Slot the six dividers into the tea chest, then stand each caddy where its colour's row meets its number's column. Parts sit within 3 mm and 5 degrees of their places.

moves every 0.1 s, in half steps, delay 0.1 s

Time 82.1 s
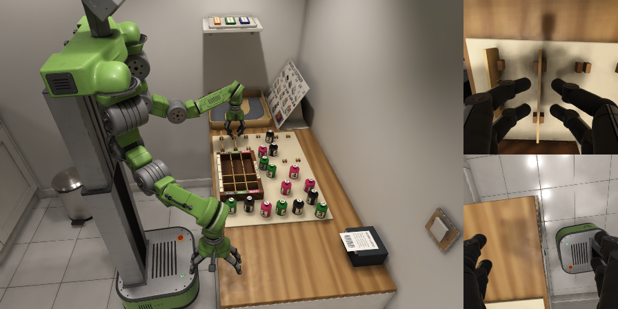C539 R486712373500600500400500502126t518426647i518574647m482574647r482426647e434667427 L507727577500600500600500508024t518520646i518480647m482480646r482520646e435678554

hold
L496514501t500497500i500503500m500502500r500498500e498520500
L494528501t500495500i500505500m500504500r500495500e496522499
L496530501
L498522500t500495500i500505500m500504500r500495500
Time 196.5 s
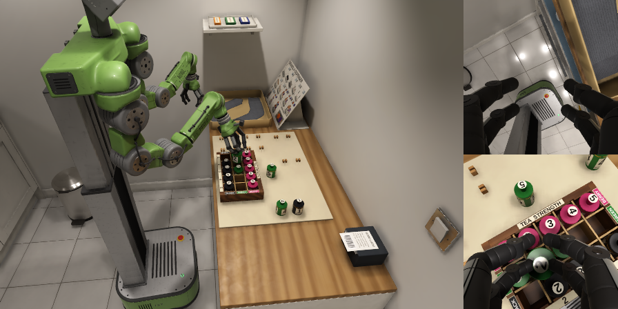C539 R511707516546586478457500410008t518487644i518511644m482516646r482484645e437677472 L446711633500600499592500461054t518535647i518465646m482465646r482535647e413665565

hold
R498500498
R498502498t500499501i500501501m500495499r500505499
Ri500500501m500495498
Rt500500501i500499500m500494498r500506498
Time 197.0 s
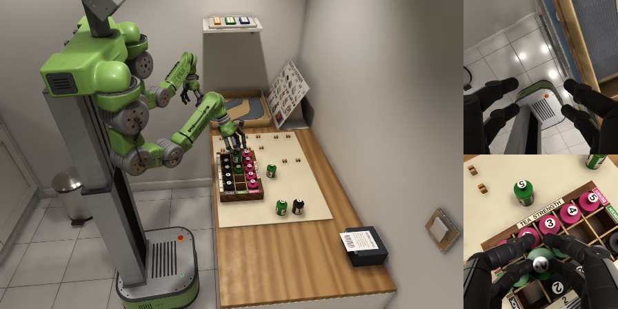C539 R511708516545586478457500410009t518486645i518511644m482516646r482484646e437677472 L446711633500600500592500461054t518535647i518465646m482465646r482535647e413665565

Rt500501499i500499499r500506498
Rt500501499
hold
R498502498
R498506498
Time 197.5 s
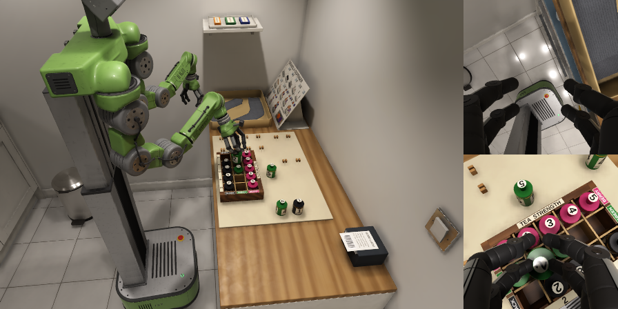C539 R511708516545586478457500410007t518487644i518510644m482516646r482484646e437677472 L446711633500600500592500461054t518535647i518465646m482465646r482535647e413665565

R498512498
R498520498
R498530498
R498536498
R498536498
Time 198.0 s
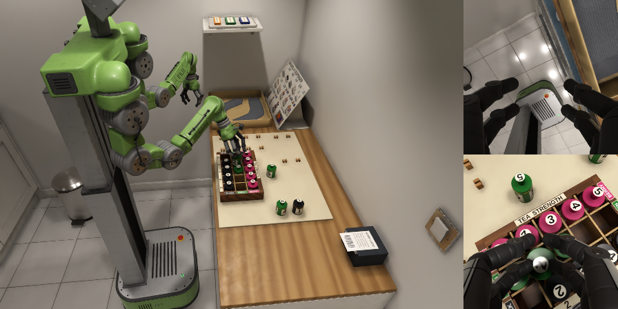C539 R511714516545586478457500410007t518487644i518510644m482516646r482484646e437679471 L446711633500600500592500461054t518535647i518465646m482465646r482535647e413665565

R497536496
R497532496
R499524496
R500514498
hold
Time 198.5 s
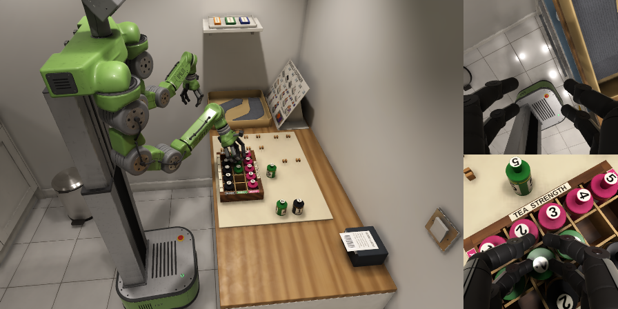C539 R511722516545586478457500410007t518487644i518510644m482516646r482484646e436682470 L446711633500600500592500461054t518535647i518465646m482465646r482535647e413665565

hold
R497498496t500499500m500495498
Rt500494501i500506501m500500499r500500499
R500496498t500485502i500517503m500511501r500489501
Rt500481502i500523503m500518501r500482501
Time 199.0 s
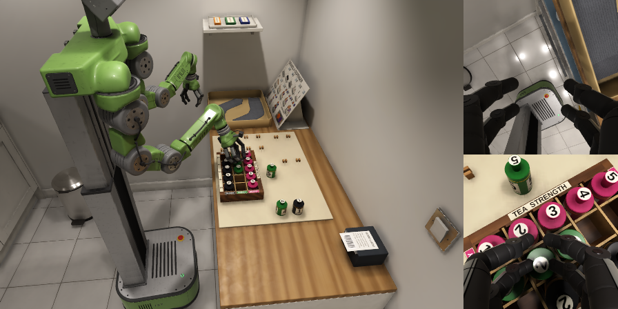C539 R511722516545586478457500410013t518484645i518513644m482517645r482483645e436683470 L446711633500600500592500461054t518535647i518465646m482465646r482535647e413665565

R498496498t500484501i500520502m500517501r500483501
R497494496
R497480496
R504468497i500502500
R521468494500494502500
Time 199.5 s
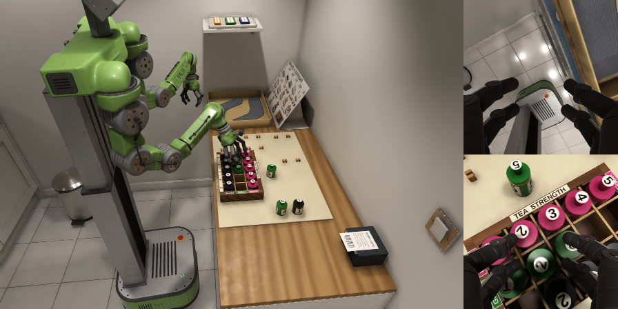C539 R511719516546586478457500410053t518465646i518535647m482534646r482465646e436682470 L446711633500600500592500461054t518535647i518465646m482465646r482535647e413665565

R543476490500488500500
R564488485500480500500
R578494485502472500500
R578498485502468500500
R572498484502466498500
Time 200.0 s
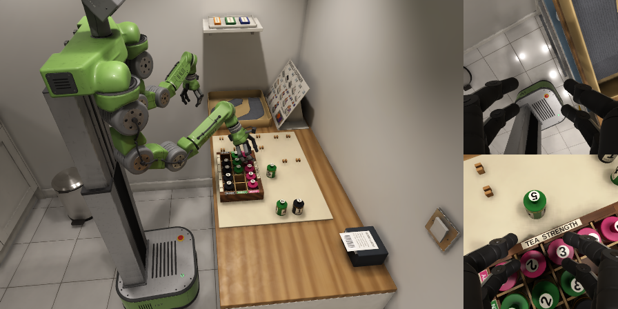C539 R524716514547587485470500405054t518465646i518535647m482535646r482465646e442680470 L446711633500600499592500461054t518535647i518465646m482465646r482535647e413665565

R570500484502466498500
R572504484500466500500
R577506485500470500500
R577506485502476498500
R555510487502484498500
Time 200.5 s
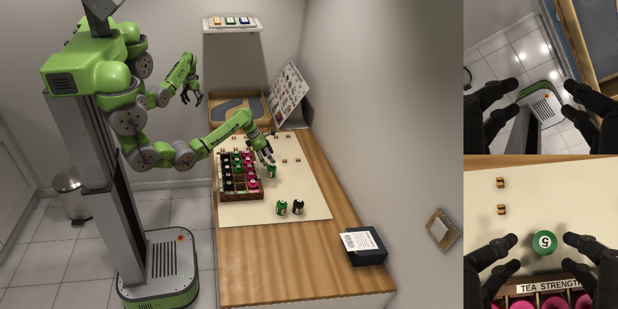C539 R547717510549587500502500400054t518465646i518535647m482535646r482465646e451678469 L446711633500600500592500461054t518535647i518465646m482465646r482535647e413665565

R529512492502492498500
R509508496502496500500
hold
hold
hold
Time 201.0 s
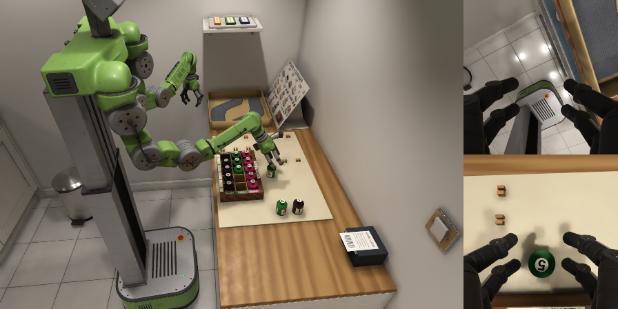C539 R553719509549587504508500400054t518465646i518535647m482535646r482465646e456677468 L446711633500600500592500461054t518535647i518465646m482465646r482535647e413665565

R495514497t500502500i500497500m500497500r500503500
R495528497t500508500i500492500m500492500r500508500
R495526497t500512500i500488500m500488500r500512500
R498514498500500498500t500512500i500488500m500488500r500512500
R498506498t500512500i500488500m500488500r500512500
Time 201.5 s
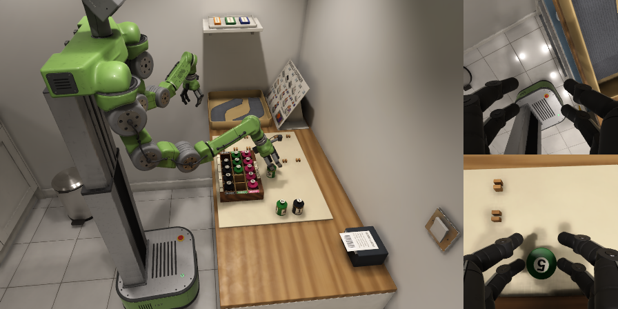C539 R552723509549587504508500400037t518474646i518527647m482527647r482473646e455679468 L446711633500600500592500461054t518535647i518465646m482465646r482535647e413665565

Rt500505500i500495500m500495500r500505500
Rt500502499i500495498m500494498r500505498
Rt500502498i500495497m500493497r500505497
Rr500505498
Rt500504499i500494499m500493498r500506499
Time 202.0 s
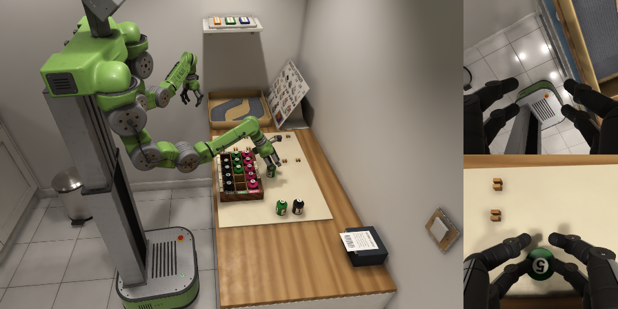C539 R552724509550587504508500400019t518482646i518517645m482518646r482482645e455679468 L446711633500600500592500461054t518535647i518465646m482465646r482535647e413665565

hold
R497492496i500497500r500505499
R497474496500504500500
R495454495500508500500
R483434487500514500500
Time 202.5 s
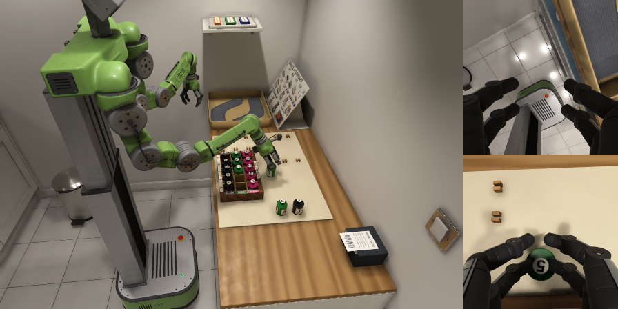C539 R552721509550587503506500400010t518485645i518512644m482516645r482483645e455679468 L446711633500600500592500461054t518535647i518465646m482465646r482535647e413665565

R468422474500522500500
R453428460500530500500
R444446452500534500500
R441464450500536502500
R444476452500538502500
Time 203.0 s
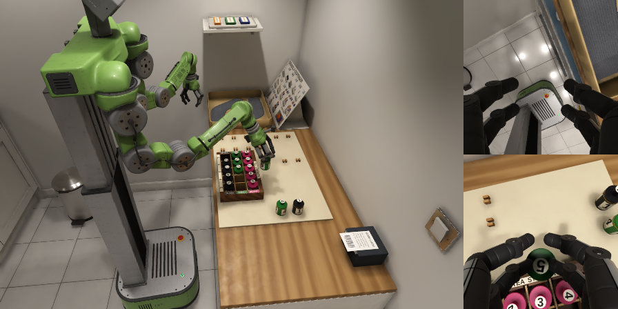C539 R541704500550586492482501402010t518485645i518512644m482516645r482483645e450677467 L446711633500600499592500461054t518535647i518465646m482465646r482535647e413665565

R444486452498538502500
R444492452498536500500
R439496447498536500500
R432500442498536502500
R429506441498534502500
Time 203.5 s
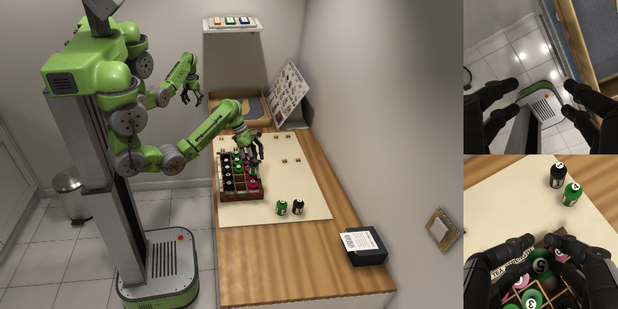C539 R526701487544586476451501413010t518485645i518512644m482516645r482483645e441678462 L446711633500600499592500461054t518535647i518465646m482465646r482535647e413665565

R433516442498528502500
R451528457500520500500
R473534477500514500500
R490522490498508502500
R497508496
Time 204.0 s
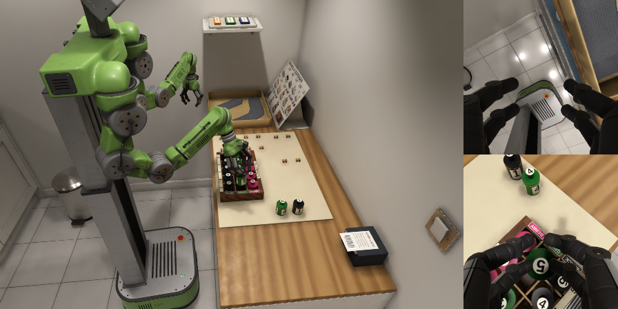C539 R513707477539587468435501424010t518485645i518512644m482516645r482483645e431681455 L446711633500600500592500461054t518535647i518465646m482465646r482535647e413665565

hold
hold
hold
hold
R497498496
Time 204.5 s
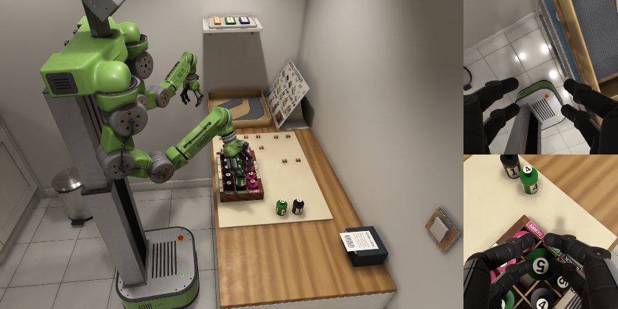C539 R513708477538587467435500424010t518485645i518512644m482516645r482483645e431681456 L446711633500600500592500461054t518535647i518465646m482465646r482535647e413665565

hold
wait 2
R497500496t500499500i500502500m500497499r500503499
R497502496t500500501i500501500m500496499r500504499
Rt500501500i500499500r500505499
Rt500501500i500499500
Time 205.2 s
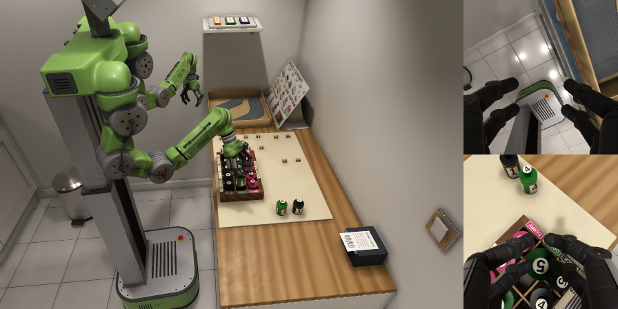C539 R513708477538587468435500424012t518485645i518513644m482516645r482483645e431681455 L446711633500600499592500461054t518535647i518465646m482465646r482535647e413665565

hold
Rr500505498
hold
R500504498
R502510498
R502518498
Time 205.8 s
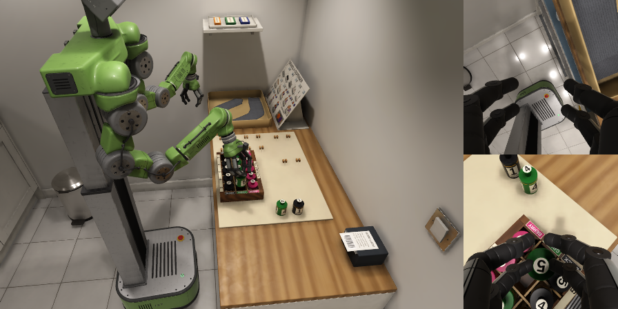C539 R513708477538587467435500424010t518486645i518512644m482516645r482484645e431681455 L446711633500600500592500461054t518535647i518465646m482465646r482535647e413665565

R500526498
R498532498
R498536498
R498538498
R499536496
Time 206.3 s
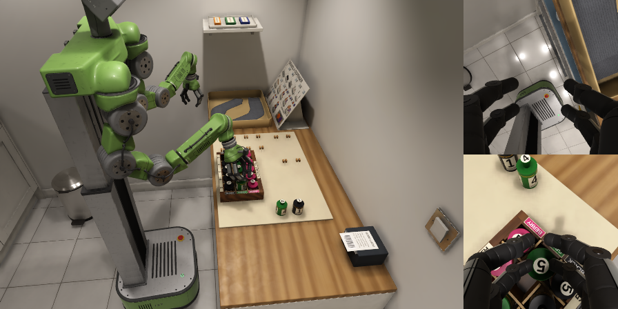C539 R514716477537587467435500424010t518486645i518512644m482516645r482484645e430684455 L446711633500600500592500461054t518535647i518465646m482465646r482535647e413665565

R499528496
R498520498
hold
hold
hold
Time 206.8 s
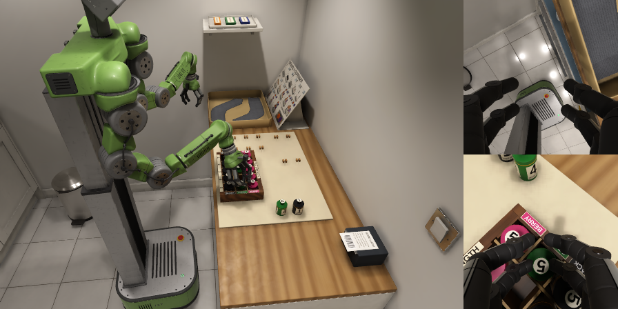C539 R514723476538587467435500424010t518486645i518512644m482516645r482484645e429686454 L446711633500600500592500461054t518535647i518465646m482465646r482535647e413665565

Rt500498500i500502500m500497499r500502499
R499498496t500491502i500510502m500506501r500494501
Rt500482501i500520502m500515501r500485501
Rt500482501i500521502m500518501r500482501
R498496498
R498492498
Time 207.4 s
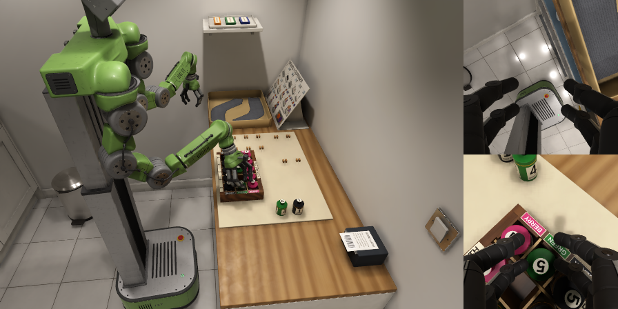C539 R514723476538587468435500424041t518470646i518527646m482527646r482473646e429686454 L446711633500600500592500461054t518535647i518465646m482465646r482535647e413665565

R500480498
R505470495500498498500r500499500
R525472481500490498500
R547482468500480500500
R561488459500472500500
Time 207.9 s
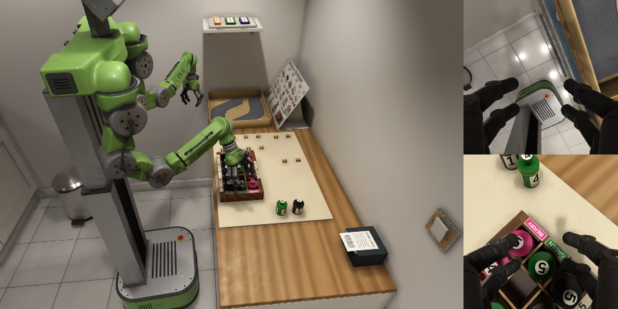C539 R515718476539586468436500423053t518466646i518534646m482535646r482465646e430685454 L446711633500600499592500461054t518535647i518465646m482465646r482535647e413665565

R565494457500466500500
R559498460500464500500
R552498465500462498500
R549498468502462498500
R548498466502464498500
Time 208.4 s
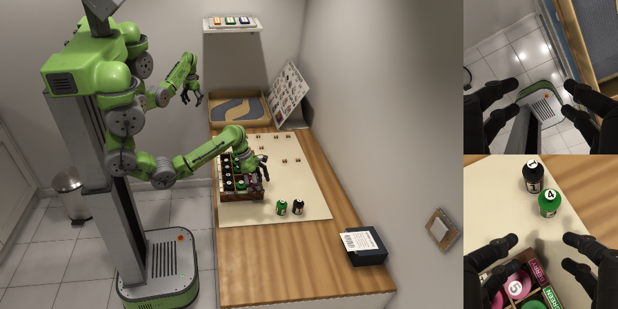C539 R531716466545587480460500408053t518465646i518535646m482535646r482465646e434685452 L446711633500600500592500461054t518535647i518465646m482465646r482535647e413665565

R550498464500464498500
R556500462500464498500
R563502459500464500500
R567506458500468500500
R550510466500478498500
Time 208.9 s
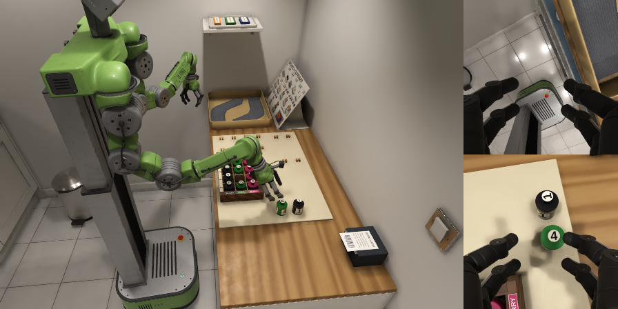C539 R546716458550587496493500400053t518465646i518535646m482535646r482465646e443684449 L446711633500600500592500461054t518535647i518465646m482465646r482535647e413665565

R528514478502488498500
R511510492
hold
hold
hold
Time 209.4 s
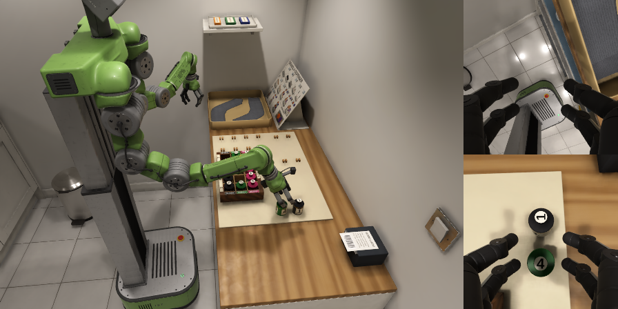C539 R556719452550587504508501400053t518465646i518535646m482535646r482465646e449683447 L446711633500600500592500461054t518535647i518465646m482465646r482535647e413665565

hold
hold
hold
hold
R498500500
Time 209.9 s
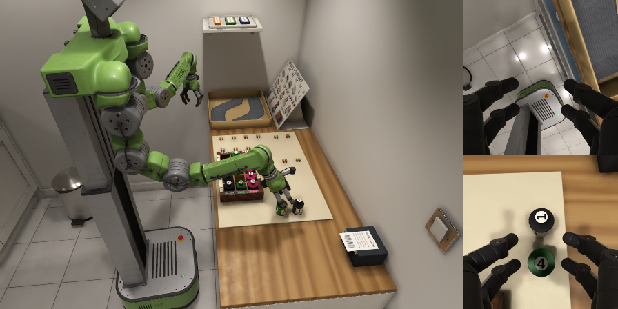C539 R556719452550586504507500400053t518465646i518535646m482535646r482465646e449683447 L446711633500600500592500461054t518535647i518465646m482465646r482535647e413665565

hold
hold
hold
R499512496t500505500i500495500m500495500r500505500
R497524496t500511500i500489500m500489500r500511500
R497522496t500511500i500488500m500488500r500512500
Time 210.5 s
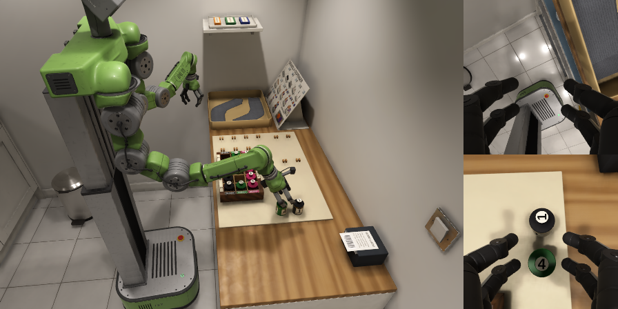C539 R556720452550586504507500400052t518466646i518534646m482534646r482466646e449683447 L446711633500600500592500461054t518535647i518465646m482465646r482535647e413665565

R498514498t500511500i500488500m500488500r500512500
R498506498t500511500i500488500m500488500r500512500
Rt500502500i500496499m500496499r500504499
Rt500505498i500491497m500492497r500509497
Rt500506498i500492497m500492497r500509497
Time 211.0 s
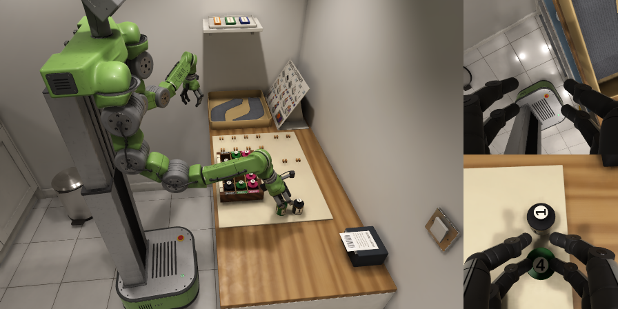C539 R556724452550586504507501400019t518483646i518518646m482518646r482482647e448684447 L446711633500600500592500461054t518535647i518465646m482465646r482535647e413665565

Ri500492498m500492498
hold
Rt500501500i500498500
R498494500
R495478503498502500500
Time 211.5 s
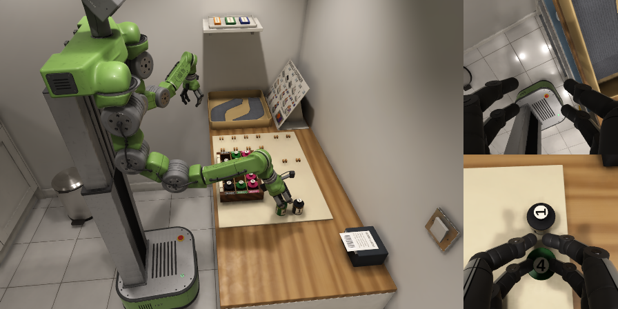C539 R556724452550586504507501400005t518488644i518509644m482516646r482484646e448684447 L446711633500600500592500461054t518535647i518465646m482465646r482535647e413665565

R485462509498504500500
R467452527500510500500
R446448545502516500500
R436448556500524500500
R432450560500528502500
